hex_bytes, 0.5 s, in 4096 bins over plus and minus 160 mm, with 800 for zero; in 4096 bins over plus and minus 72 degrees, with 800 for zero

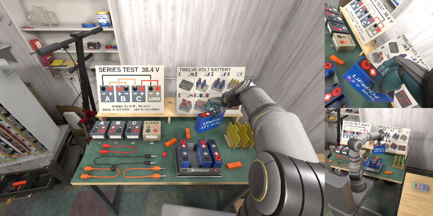R 229 424 454, 0 100 0, -36 0 93, 30, tips 12 17 104, 17 60 105, 3 60 105. Base. Camera 689, 0 65 76, 100 0 0

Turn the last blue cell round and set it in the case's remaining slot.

A516D38028027F9452CFC800800800800800800800800800800800800
